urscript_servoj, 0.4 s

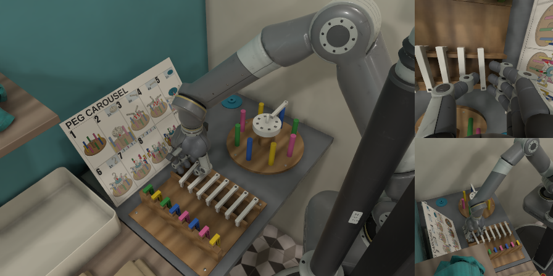R joints -55 32 21 105 -31 47 10, 243 531 45, 5 9 -99, 45 89 10, 18, tips 0 -22 176, 30 19 178, 0 19 178, -30 19 178. Torso joints 679. Base. Camera -388 292 847, 68 20 -71, 24 -97 -4
servoj([-0.9542, 0.5526, 0.3661, 1.8361, -0.5361, 0.8192, 0.1795])
rq_move(225)
set_thumb([0.000, -0.022, 0.176])
set_index([0.030, 0.019, 0.178])
set_middle([0.000, 0.019, 0.178])
set_ring([-0.030, 0.019, 0.178])
set_torso([0.679])
set_base([0.000, 0.000, 0.0000])

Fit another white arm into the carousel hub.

servoj([-0.9548, 0.5543, 0.3654, 1.8367, -0.5363, 0.8164, 0.1815])
rq_move(240)
set_thumb([0.000, -0.018, 0.176])
set_index([0.030, 0.014, 0.178])
set_middle([0.000, 0.015, 0.178])
set_ring([-0.030, 0.014, 0.178])
set_base([0.000, 0.000, 0.0006])
